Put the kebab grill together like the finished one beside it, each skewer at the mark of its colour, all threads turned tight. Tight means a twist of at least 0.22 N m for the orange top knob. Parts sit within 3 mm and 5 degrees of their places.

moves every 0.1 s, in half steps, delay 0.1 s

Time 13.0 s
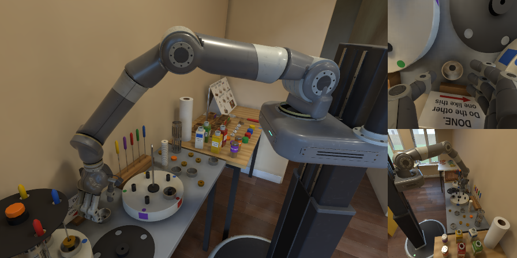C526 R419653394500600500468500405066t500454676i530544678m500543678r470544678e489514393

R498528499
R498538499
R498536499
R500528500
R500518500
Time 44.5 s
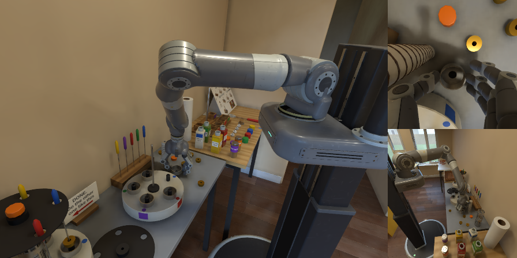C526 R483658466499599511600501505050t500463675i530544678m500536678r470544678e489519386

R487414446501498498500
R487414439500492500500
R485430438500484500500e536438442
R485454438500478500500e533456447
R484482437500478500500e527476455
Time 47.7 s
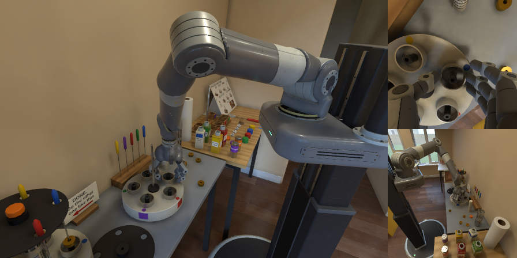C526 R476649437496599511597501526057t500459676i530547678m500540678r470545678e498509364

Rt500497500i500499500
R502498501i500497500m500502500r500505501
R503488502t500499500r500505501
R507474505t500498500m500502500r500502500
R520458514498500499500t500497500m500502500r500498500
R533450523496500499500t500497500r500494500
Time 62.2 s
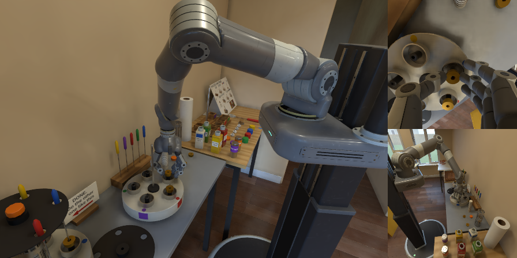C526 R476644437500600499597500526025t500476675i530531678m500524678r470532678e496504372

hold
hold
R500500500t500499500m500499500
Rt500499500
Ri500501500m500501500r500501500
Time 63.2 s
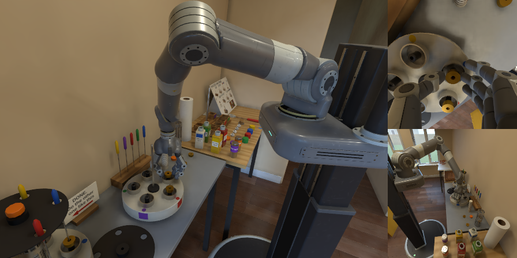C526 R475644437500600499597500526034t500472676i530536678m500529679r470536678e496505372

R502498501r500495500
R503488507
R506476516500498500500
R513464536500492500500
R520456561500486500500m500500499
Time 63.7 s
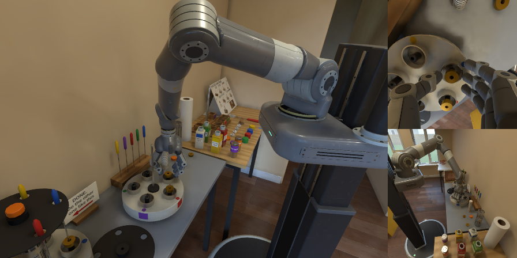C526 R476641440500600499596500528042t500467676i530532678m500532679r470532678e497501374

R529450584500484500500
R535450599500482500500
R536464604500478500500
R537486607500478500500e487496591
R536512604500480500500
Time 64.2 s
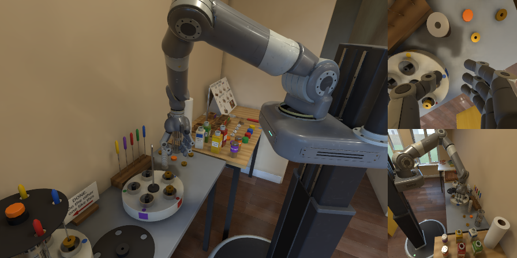C526 R485629465499600500589501545042t500466676i530532678m500532678r470531678e494493396

R533534595500482500500
R525550572501486498500
R517560549503490500500
R507572525
R503578510502498501500
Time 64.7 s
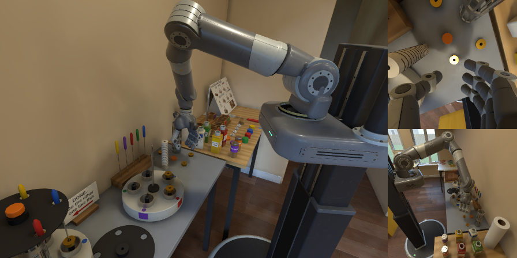C526 R492642486500600500582500557042t500466676i530532678m500532678r470531678e490505416

R502568501
R500548497e492540504
R500522497
R500506497
hold
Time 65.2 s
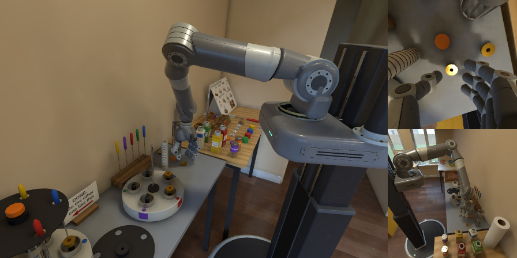C526 R493655486500600500582500557042t500466676i530532678m500532678r470531678e489514419

R500500500
R500502500
R499512502
R500522503
R500530503
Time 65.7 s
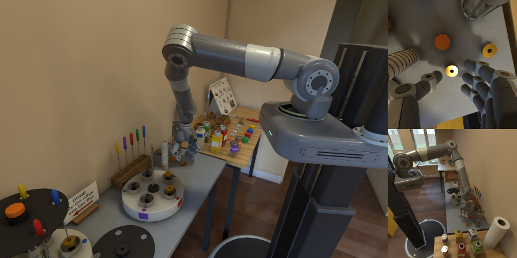C526 R492658486500600500582500557042t500466676i530532678m500532678r470531678e488516420

R500532500
R500526500
R500518500
R500508500
hold
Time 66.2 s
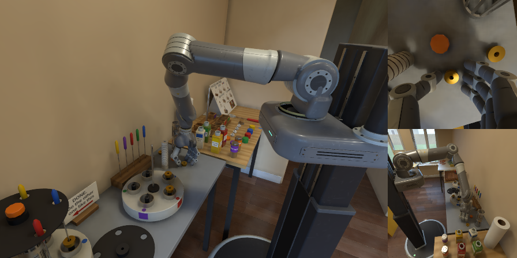C526 R492664486500600500582500557042t500466676i530532678m500532678r470531678e488520421

hold
Rt500509500m500491500
hold
hold
hold
Rt500504500m500496500
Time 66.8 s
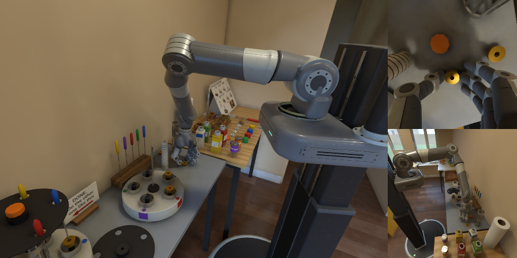C526 R492664486500600500582500557027t500474676i530532678m500525678r470531678e488520421

Rt500505500m500494500
Rt500506499m500492500
Rt500507499m500491499
Rt500508498m500489498
Rt500508497m500489496
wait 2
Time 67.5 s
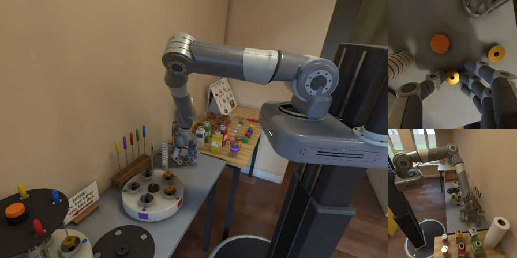C526 R492664486500600500582500557025t500475677i530532678m500524679r470531678e488520421

R502482497
R504462491
R510444468500502500500
R521434443
R527432424e511428432
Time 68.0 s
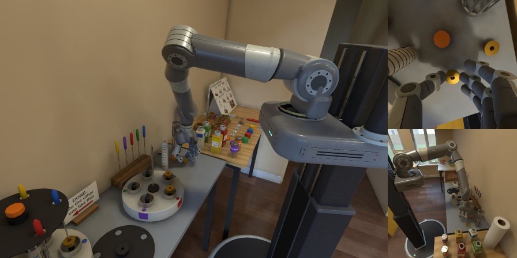C526 R494654481499600500583500557025t500475676i530532678m500524679r470531678e489508415

R534438411
R537444403498502499500
R537448399
R533452398500502497500
R525456395
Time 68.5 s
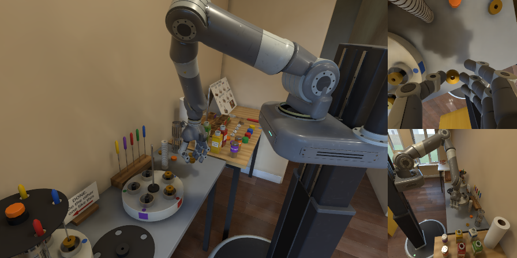C526 R504638456499600500583500556025t500476676i530532678m500524679r470531678e497489393

R508458395498502499500
R490462397498502499500
R466468402498502499500e555462416
R445474412498502499500
R422482423498502499500
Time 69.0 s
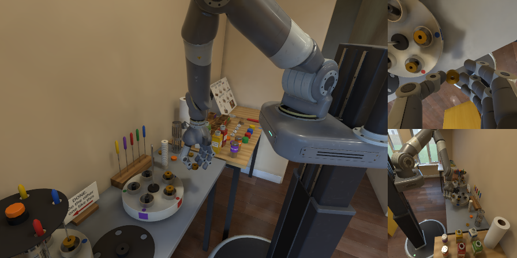C526 R501627427500600500584500554025t500476676i530532678m500524679r470531678e511476370

R407490434498502499500
R398496443500502500500
R395504447500502500500
R399516453500502500500
R406528460
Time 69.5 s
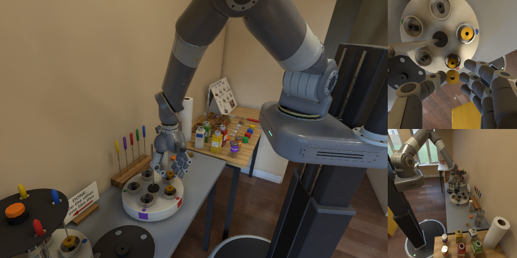C526 R474626410501600501585499552025t500476676i530532678m500524679r470531678e513484357

R426540467499502502500e477558484
R449548476e476558488
R472546488
R489538495
R498522499
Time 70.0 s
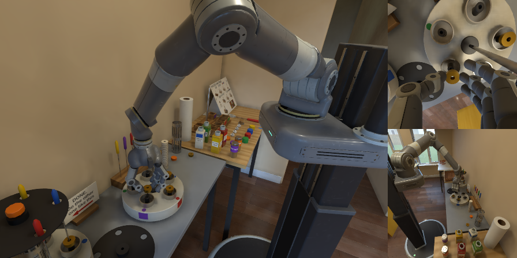C526 R459637403501600501586499551025t500476676i530532678m500524679r470531678e508498354

hold
hold
hold
hold
hold
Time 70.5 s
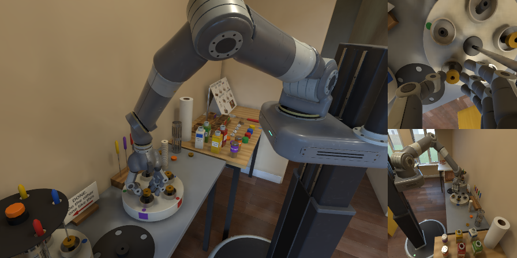C526 R459639403500600500586499551025t500476676i530532678m500524679r470531678e507499355

R500510500
R500522500
R500524500
R500518500
R500508500
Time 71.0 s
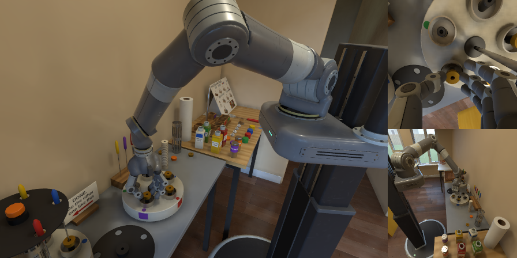C526 R459644403500600500586499551025t500476676i530532678m500524679r470531678e506502355

hold
hold
Rt500499500m500499499
Rt500499500m500499500
Ri500501500m500501500r500501500
Rt500499500i500503500m500502500r500503500
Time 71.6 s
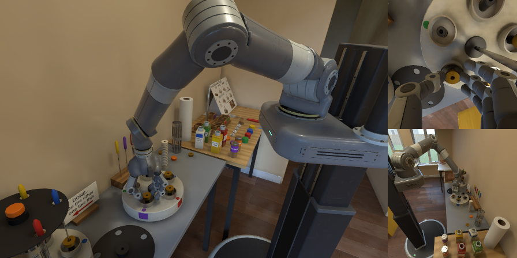C526 R459644403500600500586500551028t500474676i530532678m500525679r470531678e506502355

Rt500497500i500504500m500503500r500504500
Rt500496500i500505500m500504500r500505500
Rt500493500i500502500m500506499r500502500
Ri500499500r500499500
R500496500i500495500m500502499r500496500
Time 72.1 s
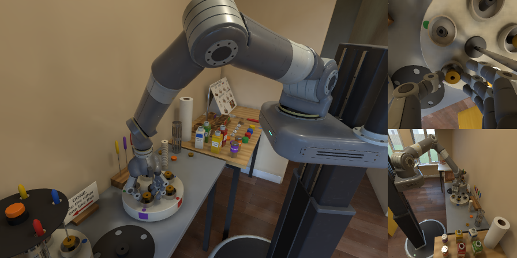C526 R459644403500600500586500551038t500469676i530537678m500531679r470536678e506502355

R500480500r500496500
R500456500
R500424500
R500402500
R500388503
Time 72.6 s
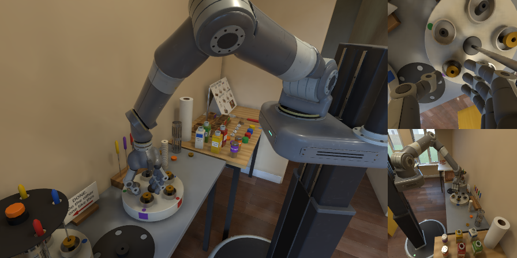C526 R459631403500600500586500551042t500466676i530532678m500532678r470532678e511490354

R500382503
R500382503
R503386507e548440502
R506402519500502497500
R513424534500504497500
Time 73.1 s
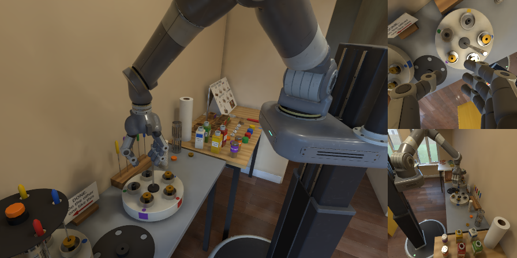C526 R459599404499600500586500551042t500466676i530532678m500532678r470532678e524472356

R518448550500506497500
R526468567501506498500
R533492585500508500500
R538514598500510500500
R540530607501510498500
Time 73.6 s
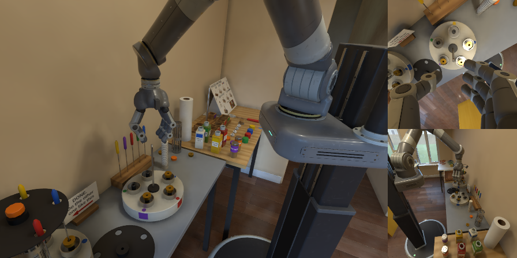C526 R467590422500600500589500545042t500466676i530532678m500532678r470532678e523466366

R541540605501510498500
R541546601500510500500
R543550599500510500500
R540554599502510501500
R537560597502510501500
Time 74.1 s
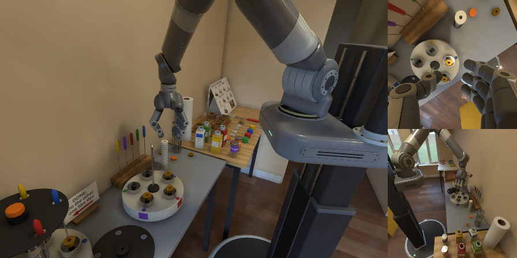C526 R478603451501600500593499536042t500466676i530532678m500532678r470532678e509472385

R537562593500510500500e451546576
R538566591502510501500
R537568590502508501500
R535572589502508501500
R533574588502508501500
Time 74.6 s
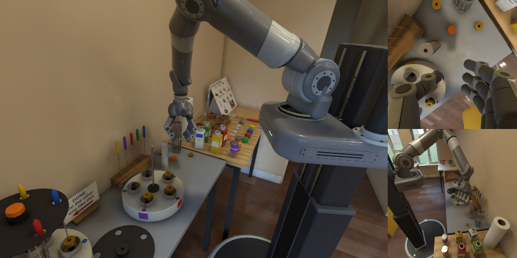C526 R488621477501600499596499528042t500466676i530532678m500532678r470532678e497486409

R533574585502508501500
R533576582502508501500
R532578579502508501500
R530578575502506501500
R525574565502504501500
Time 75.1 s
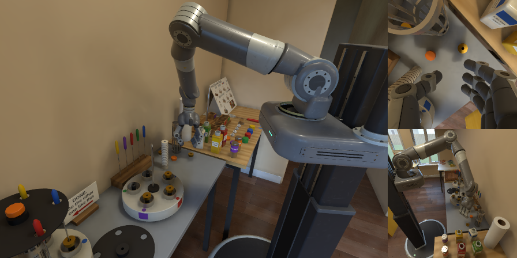C526 R498643500501600499598499521042t500466676i530532678m500532678r470532678e493506434

R516558546
R510536527503502502500e503534527
R504516512e500518507
R499504502502500501500
R498500499
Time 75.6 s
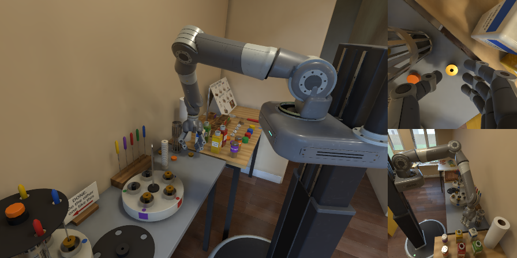C526 R501655510500600500598500519042t500466676i530532678m500532678r470532678e494515441

hold
R500502500
R500512500
R501524498
R501530498
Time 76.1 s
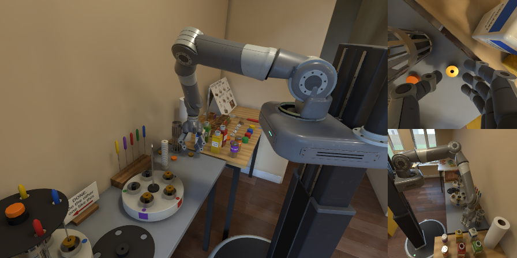C526 R501658509500600500598500519042t500466676i530532678m500532678r470532678e494517442

R500532500
R500526500
R500516500
R500508500
hold
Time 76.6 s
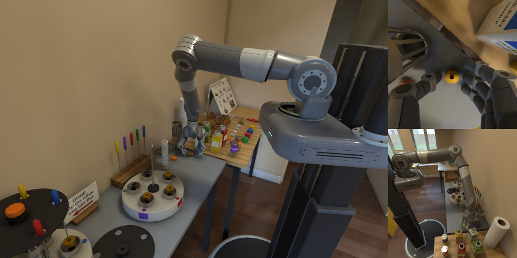C526 R502664510500600500598500519042t500466676i530532678m500532678r470532678e494522443

hold
hold
Rt500509500m500491500
hold
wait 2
Rt500504499m500496500
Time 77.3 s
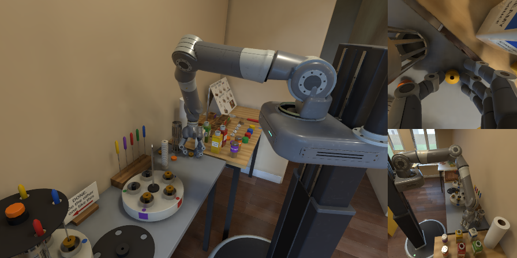C526 R501664510500600500598500519028t500473676i530532678m500525679r470532678e494522443

Rt500505499m500494499
Rt500507498m500492498
Rt500507497m500491497
Rt500508497m500489496
Rt500508497m500488496
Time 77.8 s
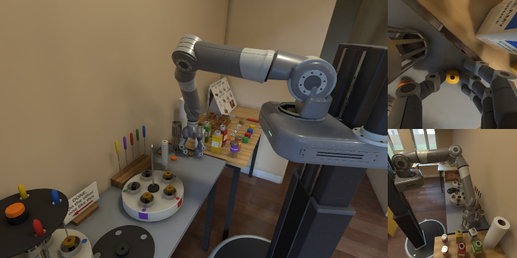C526 R501664510500600500598500519026t500475676i530532678m500524679r470532678e494522443

hold
hold
R500478497
R499456492
R497440476
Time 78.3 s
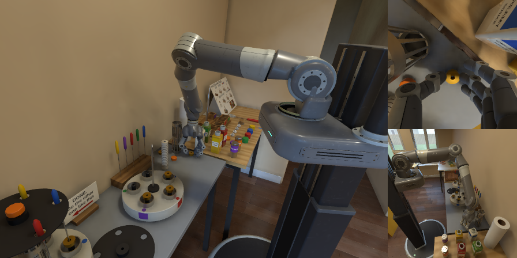C526 R501659509500600500598500519025t500476676i530532678m500524679r470532678e494517442

R495436455
R488442427
R483454402500500497500
R478468386e489460399
R471478381e492468394
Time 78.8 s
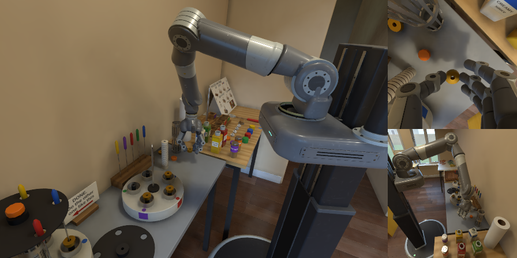C526 R498645487500600501598499519025t500476676i530532678m500524679r470532678e492501422

R458482387500500497500e500470397
R443482393e504478397
R425480405
R411482417500500497500
R399484431
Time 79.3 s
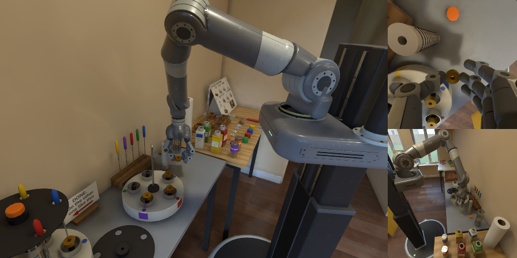C526 R480639459502600501598498519025t500476676i530532678m500524679r470532678e493496394

R394488439500500497500
R398494440
R408500442
R435506454
R460510467
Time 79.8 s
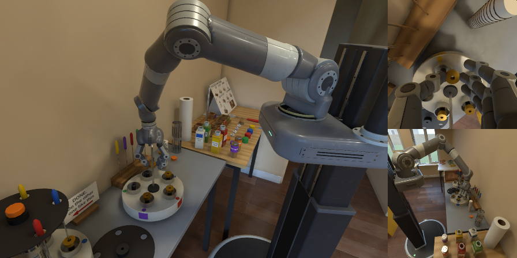C526 R455638442504600501598496519025t500476676i530532678m500524679r470532678e494504380

R482508484
hold
hold
hold
R501510498
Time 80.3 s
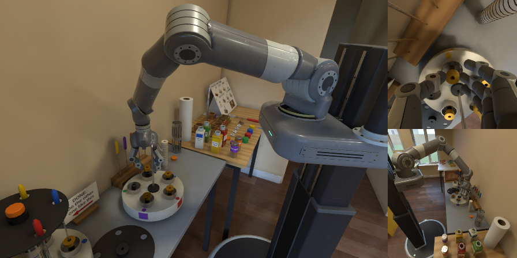C526 R452639440503600501598497519025t500476676i530532678m500524679r470532678e493505379

R502520497
R503522500
R500518500
R500510500
hold
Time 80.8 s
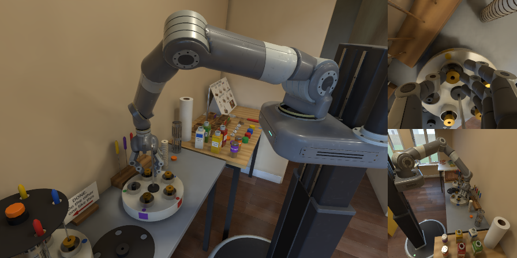C526 R452644440503600501598497519025t500476676i530532678m500524679r470532678e492508380

hold
Rt500499500m500499499
Rt500499500m500499500
Ri500501500m500501500r500501500
Rt500499500i500503500m500502500r500503500
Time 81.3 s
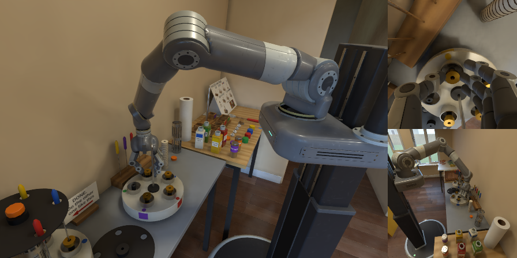C526 R452644440503600501598497519028t500474676i530532678m500525679r470532678e492508380

Rt500497500i500504500m500503500r500504500
Rt500496500i500505500m500504500r500505500
Ri500502500r500502500
Rt500495500i500498500m500505500r500498500
R499498502i500496500m500503500r500495500
R499482504t500496500i500496500m500502499
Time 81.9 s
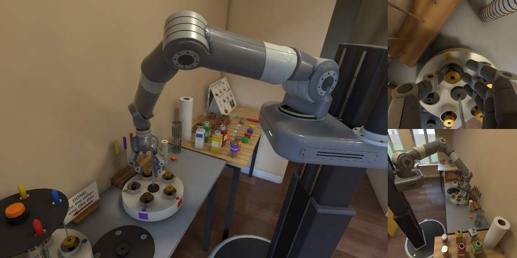C526 R452644440503600501598497519038t500469676i530535678m500531679r470535678e492508380

R500460510t500498500
R504436525503498500500
R504416542504498501500
R503406558506498502500e515450506
R505404572509498501500e516454509
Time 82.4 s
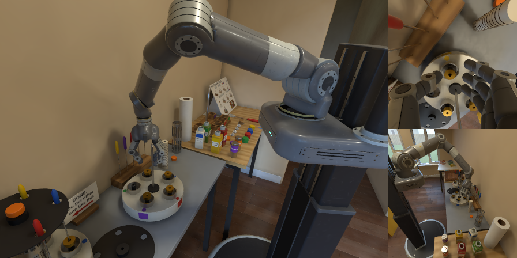C526 R453628447502600503598497520042t500467676i530532678m500532678r470531678e496497381

R506404578513498502500
R507410583515498503500
R507424591515496503500
R508444596517496504500
R507472598517496504500
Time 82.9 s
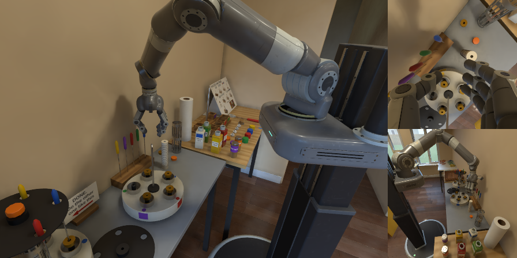C526 R455604471498599516598498522042t500467676i530532678m500532678r470531678e499486387

R508498596517496504500
R508526589515498506500
R506552581515498506500
R504578567514496505500
R505602552509498504500
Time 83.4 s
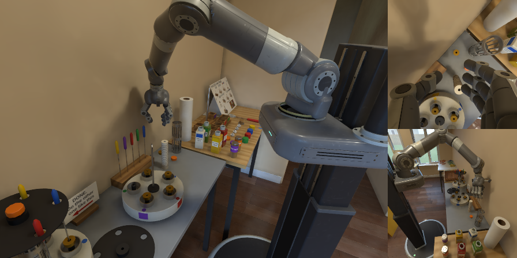C526 R456610496493595530597499525042t500467676i530532678m500532678r470531678e494494400

R505616535508500503500
R502622521505498503500
R500620510505498503500e481574533
R500610503e485572524
R500584497e492554519
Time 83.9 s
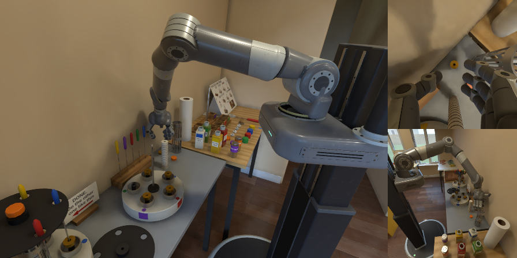C526 R457641504492594534597499526042t500467676i530532678m500532678r470531678e488515410

R501554498e496534512
R501528496
hold
hold
hold
